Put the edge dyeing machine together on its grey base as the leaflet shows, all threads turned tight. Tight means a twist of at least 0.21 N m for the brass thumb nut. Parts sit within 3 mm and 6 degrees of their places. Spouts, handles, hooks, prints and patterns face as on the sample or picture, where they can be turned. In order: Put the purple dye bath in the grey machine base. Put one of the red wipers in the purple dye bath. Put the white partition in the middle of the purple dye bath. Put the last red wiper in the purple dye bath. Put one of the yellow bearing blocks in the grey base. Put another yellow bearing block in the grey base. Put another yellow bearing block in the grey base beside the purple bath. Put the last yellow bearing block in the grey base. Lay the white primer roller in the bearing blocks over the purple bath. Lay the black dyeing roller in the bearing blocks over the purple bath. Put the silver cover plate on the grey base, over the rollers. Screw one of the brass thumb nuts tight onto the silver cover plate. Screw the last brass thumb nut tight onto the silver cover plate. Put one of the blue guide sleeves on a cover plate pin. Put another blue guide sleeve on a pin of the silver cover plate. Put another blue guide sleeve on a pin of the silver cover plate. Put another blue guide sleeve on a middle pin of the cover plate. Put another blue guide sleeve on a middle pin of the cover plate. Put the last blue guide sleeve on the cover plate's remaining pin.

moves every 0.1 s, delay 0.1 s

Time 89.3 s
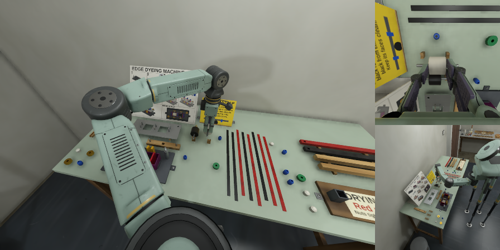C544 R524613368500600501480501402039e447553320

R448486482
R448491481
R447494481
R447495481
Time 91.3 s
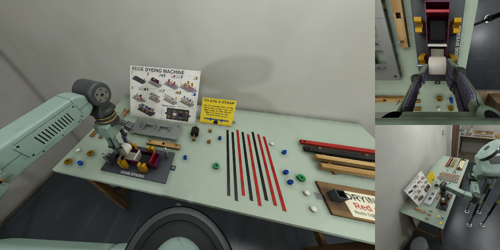C544 R433611335500600500480500402039e408561249

R500499500
hold
R500500500
R500503500
R501506500
R501507500
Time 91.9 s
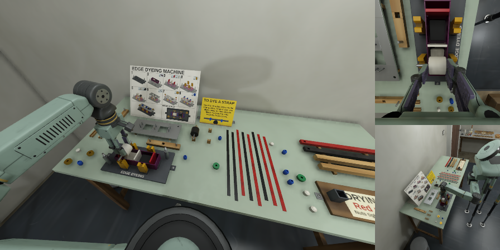C544 R433612335500600500480500402039e408561249

R500507501
R500508501
R500509500
R500506500
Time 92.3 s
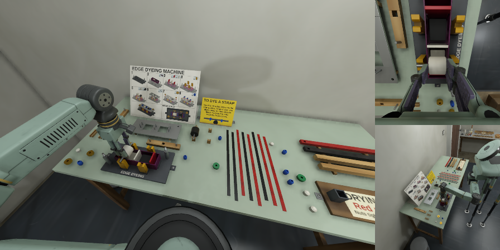C544 R433615335500600500480500402039e408563249

hold
hold
R500500500500500500510
R500500500500500500509
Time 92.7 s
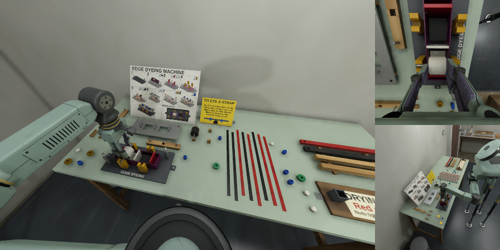C544 R433617335500600500480500402039e408563249

hold
hold
R500499500
R500490500
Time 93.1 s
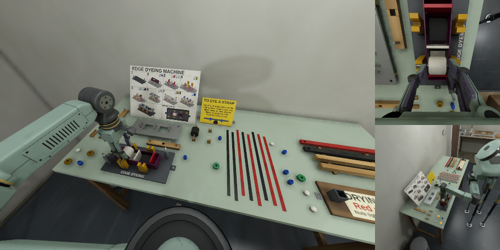C544 R433617335500600500480500402048e408563249

R501481500500500500512
R509480505
R520485510
R533491517
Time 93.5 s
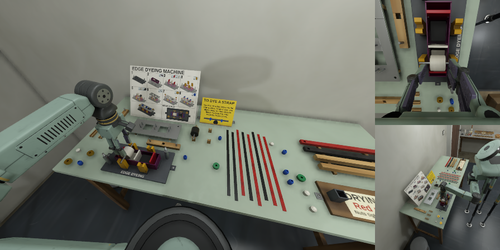C544 R434611336500600500480501402053e408560250

R542497521
R547501524
R548502525
R548502525500500500500
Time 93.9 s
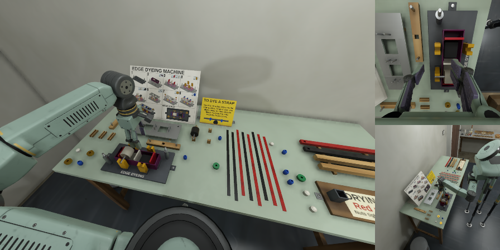C544 R451609344500600500479500402060e411557264

R548502524
R548502524
R547502525
R547502525
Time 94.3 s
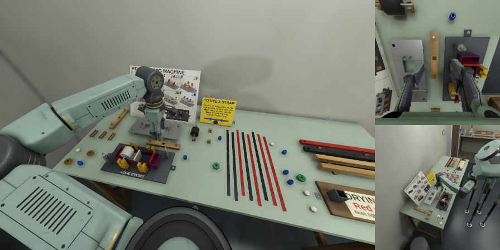C544 R472610355500600499480499402060e417554283

R547503524
R547502524
R547503524
R545506523
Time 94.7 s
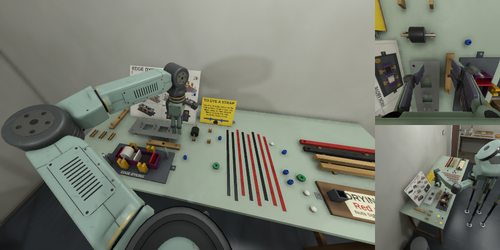C544 R495611367500600499480499402060e432553306

R540509521
R527513514
R513514506
R504510502
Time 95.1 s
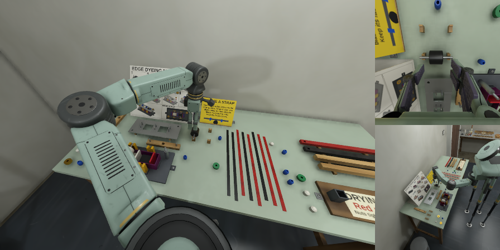C544 R509615374500600499480499402060e440554315

hold
hold
hold
hold
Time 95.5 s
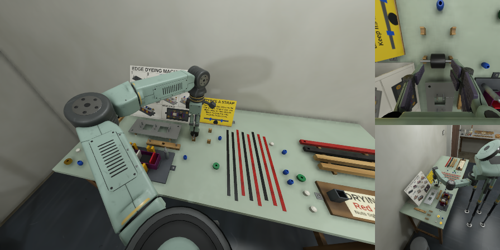C544 R510617374500600500480500402060e441556316

R500508499
R500517499
R500520499
R500516500
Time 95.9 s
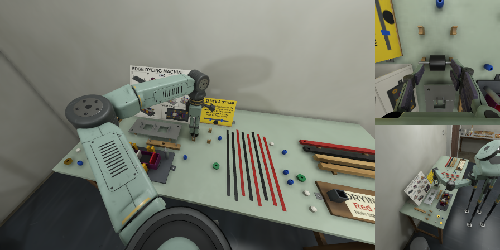C544 R510622374500600500480500402060e440557316

R500510500
hold
hold
R500500500500500500460
R500500500500500500460
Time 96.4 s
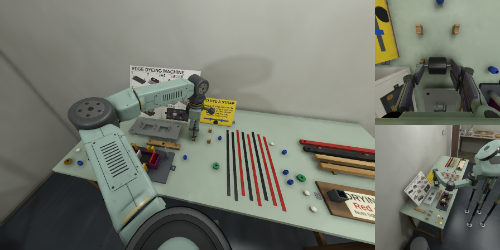C544 R510625374500600500479500402060e440559317

R500500500500500500460
R500499500500500500460
R500500500500500500460
R500500500500500500460
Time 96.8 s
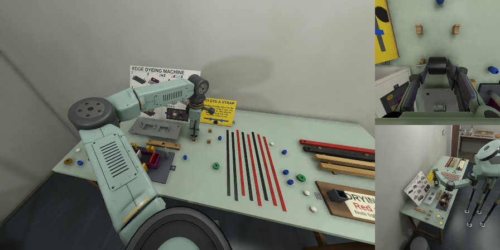C544 R510625374500600500479500402040e440559317

hold
hold
hold
hold
